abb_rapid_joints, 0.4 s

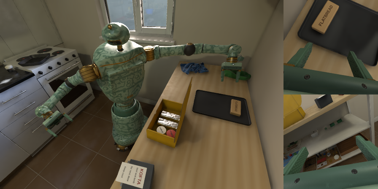R joints -47 19 65 104 -65 86 -107, 218 -516 18, 89 40 -22, 37 -91 -19, 110. L joints 112 58 -99 27 -80 101 -111, 619 572 122, 42 -45 -79, -74 -68 -1, 81. Torso joints 200. Base. Camera 942 -335 670, -67 38 -63, 55 83 -7
T_ROB_R: MoveAbsJ [-47.2,19.3,64.8,104.3,-65.5,85.6,-106.6], vmax, fine, tool0;
T_ROB_R: g_MoveTo 110.0;
T_ROB_L: MoveAbsJ [111.7,58.0,-98.6,27.1,-80.4,101.4,-111.4], vmax, fine, tool0;
T_ROB_L: g_MoveTo 81.3;
Set_torso [200.4];
Set_base [0.0,0.0,0.0];

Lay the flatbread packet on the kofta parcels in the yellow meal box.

T_ROB_R: MoveAbsJ [-47.1,19.4,64.8,104.1,-65.5,85.6,-106.6], vmax, fine, tool0;
T_ROB_L: MoveAbsJ [111.7,58.1,-98.6,27.5,-80.5,101.2,-111.1], vmax, fine, tool0;
Set_base [-9.1,80.2,-10.6];
